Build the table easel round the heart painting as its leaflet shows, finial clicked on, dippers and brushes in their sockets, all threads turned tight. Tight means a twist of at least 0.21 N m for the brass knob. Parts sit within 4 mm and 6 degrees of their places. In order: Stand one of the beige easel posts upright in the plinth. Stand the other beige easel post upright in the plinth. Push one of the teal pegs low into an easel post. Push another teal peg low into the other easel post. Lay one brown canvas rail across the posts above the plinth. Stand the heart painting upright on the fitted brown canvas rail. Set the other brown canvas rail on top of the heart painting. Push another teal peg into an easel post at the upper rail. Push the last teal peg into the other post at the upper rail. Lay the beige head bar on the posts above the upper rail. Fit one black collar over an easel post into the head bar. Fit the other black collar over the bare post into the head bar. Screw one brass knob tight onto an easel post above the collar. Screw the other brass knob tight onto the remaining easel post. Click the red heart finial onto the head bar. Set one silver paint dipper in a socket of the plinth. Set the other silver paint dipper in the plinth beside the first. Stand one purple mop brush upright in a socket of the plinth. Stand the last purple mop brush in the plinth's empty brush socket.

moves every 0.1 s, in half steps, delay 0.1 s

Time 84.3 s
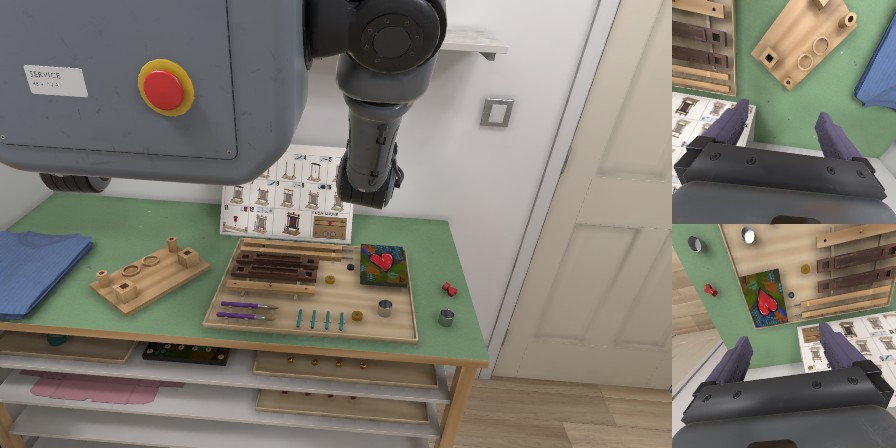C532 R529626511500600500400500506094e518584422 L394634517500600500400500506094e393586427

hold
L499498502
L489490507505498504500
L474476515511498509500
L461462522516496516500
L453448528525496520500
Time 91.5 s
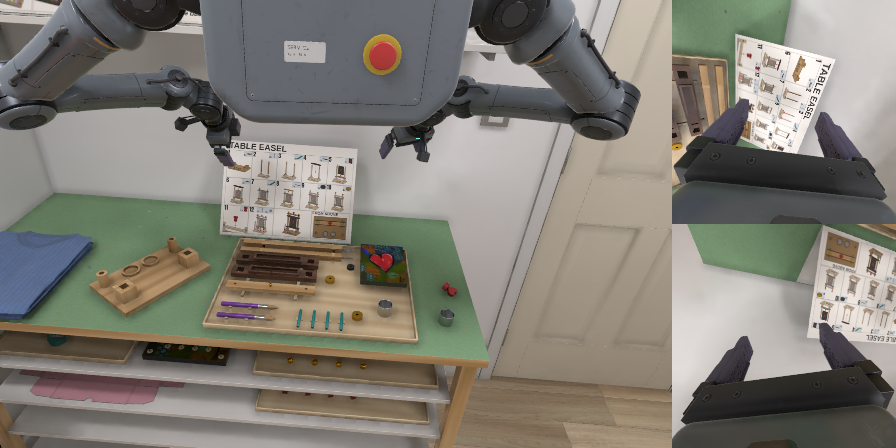C532 R553620544484576563406509466094e629560454 L438620536507576565502435576094e370561438

B533468512
B526474510
B519481508
B513488505
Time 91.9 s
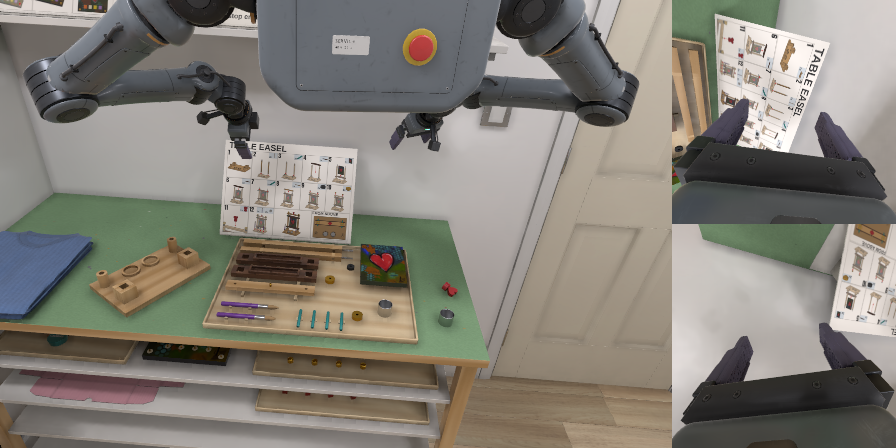C532 R560619560482576563408509463094e641560475 L446620548504576565499435576094e383561448

B506494502
hold
hold
hold
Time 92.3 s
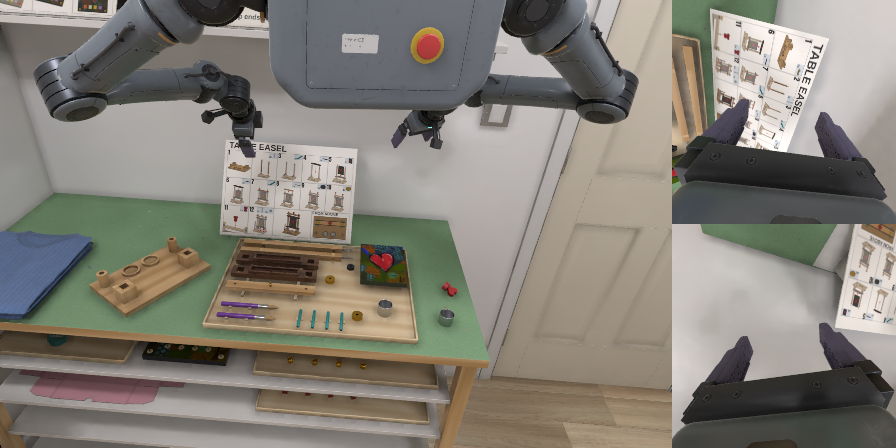C532 R562620563482576563408509462094e644560480 L447620550504576565498435576094e386561451

hold
R500500500
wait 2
L500496497497498503500
L501496493494498508460
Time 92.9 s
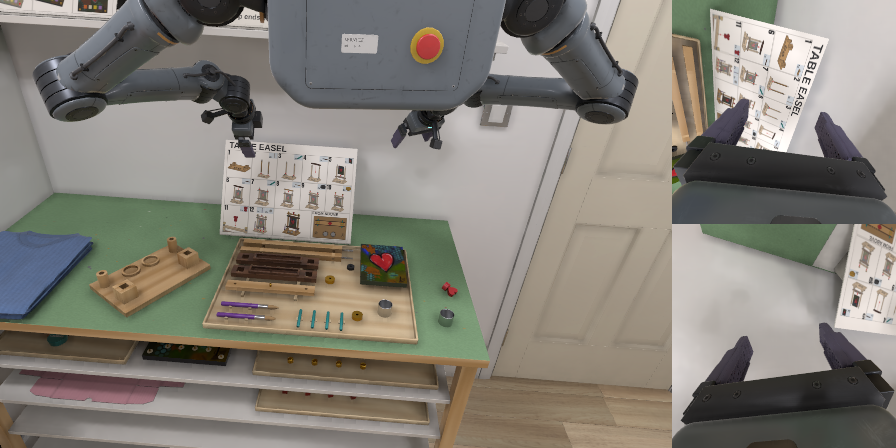C532 R562620563482576563408509462094e644560480 L447620550503576565498435576094e386561451

L506512484489496517460
L510534475484494523460
L513558466481492526500
L514576462480492527460
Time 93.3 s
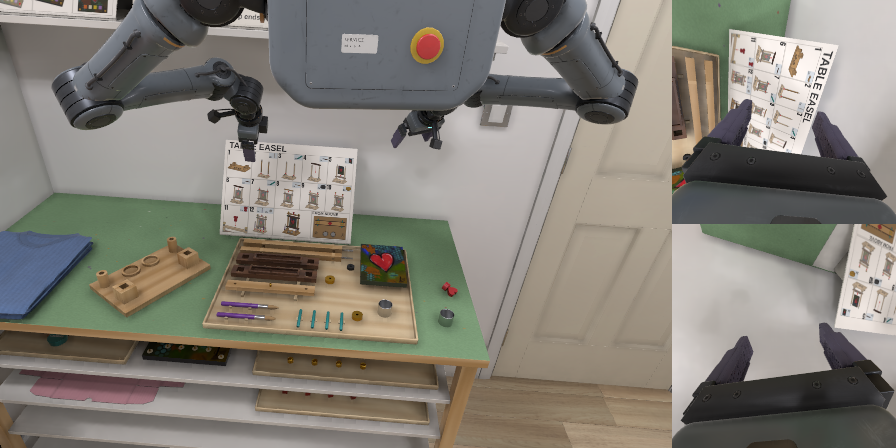C532 R562620563482576563408509462094e644560480 L448624546491582557504443582079e390566455

L515588460478492526460
L515592460478492526464
L513594459477494528500
L514594462475494526500
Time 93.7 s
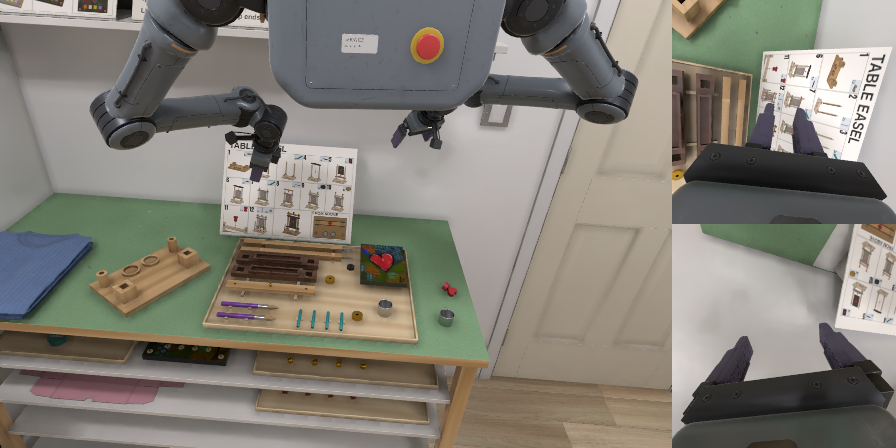C532 R562620563482576563408509462094e644560480 L451644537470586542509459591022e402577460

L512594463477492525500
L512592463477492525500
L511592465475492524500
L511590468476492522500
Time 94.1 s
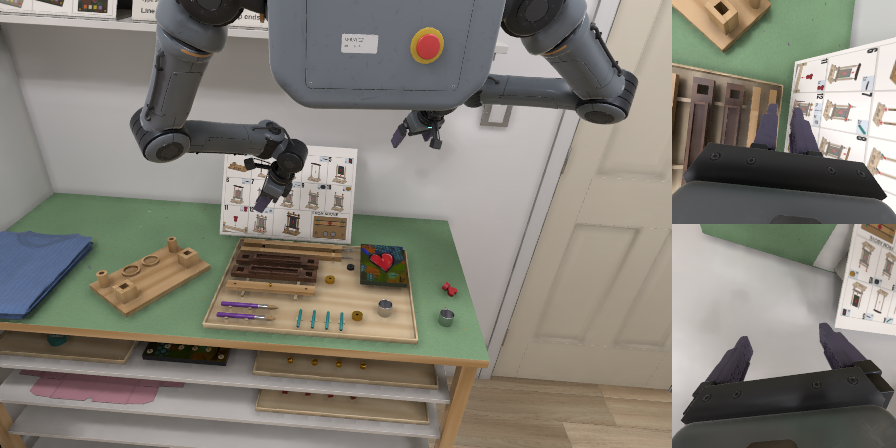C532 R561620563482576563408509462094e644560480 L454665529451584524510478597021e417585465

L509580474476494522500
L505568481477494518500
L503550484484494513500
L499528492491496508500
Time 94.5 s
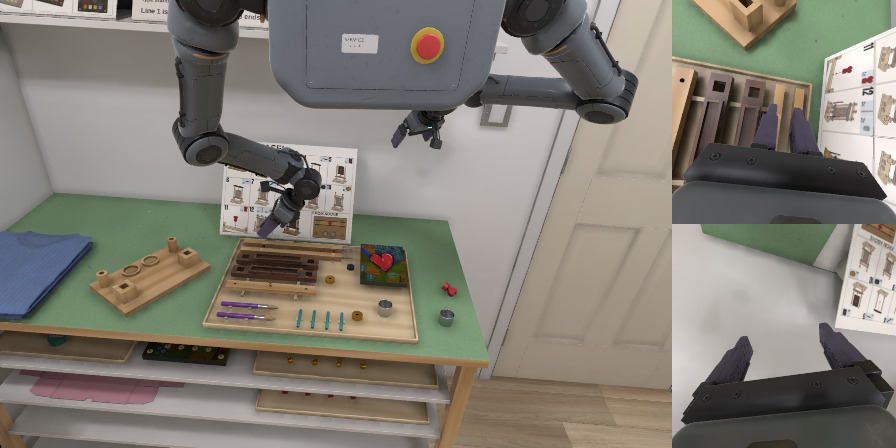C532 R562620563482576563408509462094e644560480 L456682523438578507507497600021e435589472

L500512497495498503500
hold
hold
L498500499
